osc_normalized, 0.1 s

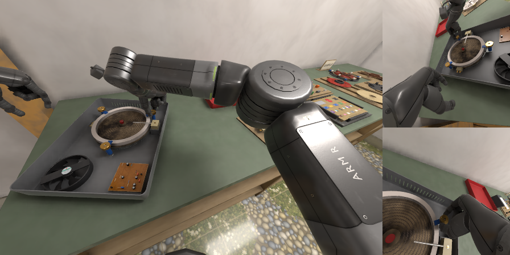R 654 37 70, 0 0 -100, 91 -42 0, 8, tips 15 30 124, 16 62 125, 6 44 69, -10 40 61, -21 40 55. L 625 367 133, 0 0 -100, -55 84 0, 27, tips 15 -18 125, 15 -76 126, 6 -44 75, -10 -40 66, -21 -39 59. Base. Head -12 28. Camera 238 -16 385, 69 -18 -70, -19 -98 6

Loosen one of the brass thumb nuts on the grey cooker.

[0.000, 0.000, 0.000, -0.003, 0.002, 0.026, 1.00, 0.000, 0.000, 0.000, 0.000, 0.000, 0.000, 0.000, 0.000, -0.007, 0.000, 0.000, 0.000, 0.000, 0.000, 0.000, 0.000, 0.000, 0.000, 0.000, 0.000, 0.000, 0.45, 0.000, 0.000, 0.000, 0.000, 0.000, 0.000, 0.000, 0.000, 0.000, 0.000, 0.000, 0.000, 0.000, 0.000, 0.000, 0.000, 0.000, 0.000, 0.000, 0.000]
